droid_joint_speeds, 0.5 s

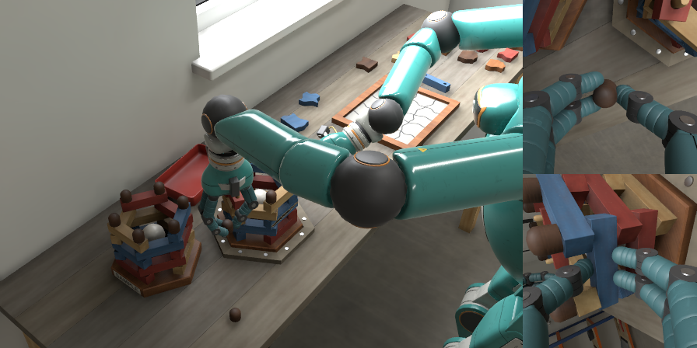R joints 78 24 -83 99 12 -44 -109, 485 178 100, 56 66 -49, -31 -38 -87, 15, tips 0 -22 146, 12 10 144, -12 10 144. L joints 87 75 -82 84 -82 79 -102, 513 376 142, 1 1 -100, -63 -77 -1, 9, tips 0 12 145, 12 -13 147, -12 -14 146. Torso joints 476. Base. Camera 81 1032 924, 37 -67 -65, -88 -48 0

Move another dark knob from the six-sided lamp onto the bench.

[0.00, 0.00, 0.00, 0.00, 0.00, 0.00, 0.00, 1.00, 0.000, 0.000, 0.000, 0.000, 0.000, 0.000, 0.000, 0.000, 0.000, -0.42, 0.05, -0.06, -0.06, -0.10, -0.43, -0.21, 1.00, 0.000, 0.001, 0.002, 0.000, -0.002, 0.000, 0.000, -0.002, 0.002, 0.000, 0.000, 0.000, 0.000]
